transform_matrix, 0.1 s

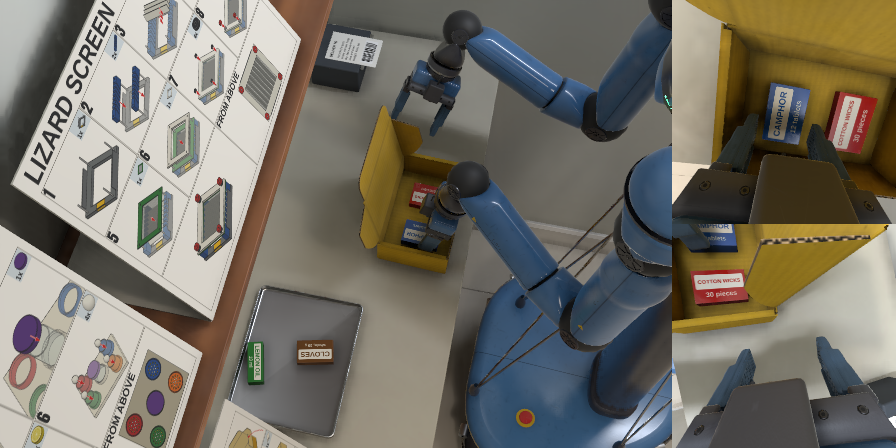R 484 -194 979, 28 43 -86, 95 0 31, 76. L 401 18 925, 24 -1 -97, -1 -100 0, 62. Base. Camera 320 837 2506, 15 -44 -89, -96 -26 -3
right matrix: -0.133 0.952 0.276 0.484 0.900 0.000 0.435 -0.194 0.414 0.306 -0.857 0.979; gripper: 0.076
left matrix: 0.970 -0.009 0.244 0.401 -0.008 -1.000 -0.005 0.018 0.245 0.003 -0.970 0.925; gripper: 0.062
base: 0.000 0.000 0.000

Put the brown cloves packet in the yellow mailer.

right matrix: -0.133 0.952 0.276 0.484 0.900 0.000 0.435 -0.194 0.414 0.306 -0.857 0.980
left matrix: 0.970 -0.007 0.244 0.403 -0.007 -1.000 -0.002 0.026 0.244 0.001 -0.970 0.961
